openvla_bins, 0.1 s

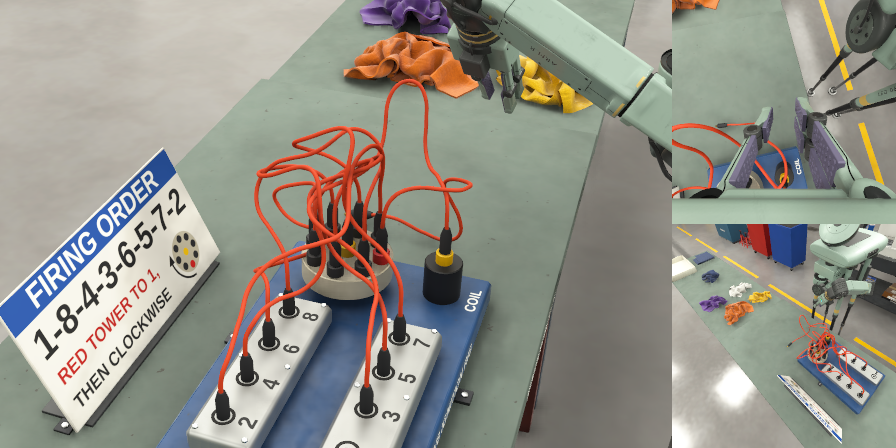R 235 -192 1338, 30 44 85, 84 30 -46, 28. Base. Camera 911, 0 -82 -57

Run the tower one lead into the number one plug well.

126 118 147 118 138 146 60 128 128 128
